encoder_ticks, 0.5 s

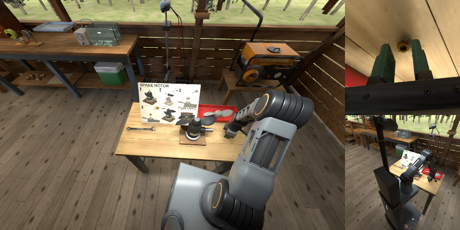R joints 9 43 110 0 26 -89, 479 -69 29, 1 0 -100, -98 18 -1, 28. Torso joints 512. Base. Head 17 53. Camera 11 188 752, 57 18 -80, 29 -96 0
2156,2536,3304,2050,2348,1031,28,512,0,0,2048,2241,2652

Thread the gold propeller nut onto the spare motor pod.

2155,2564,3295,2050,2329,1037,28,512,0,0,2048,2240,2652
